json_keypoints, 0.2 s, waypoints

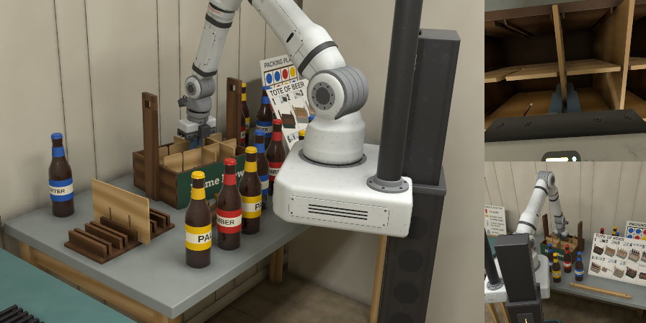R 496 -241 98, 10 -7 -99, -55 -83 0, 4. Base. Camera -62 1393 733, 23 -91 -35, -97 -25 2
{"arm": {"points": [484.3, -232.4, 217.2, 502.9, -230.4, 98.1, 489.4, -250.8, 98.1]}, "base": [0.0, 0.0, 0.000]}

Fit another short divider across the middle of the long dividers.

{"arm": {"points": [483.6, -232.0, 212.1, 507.5, -221.6, 92.9, 482.9, -258.6, 93.0]}, "base": [-0.2, 0.0, 0.000]}
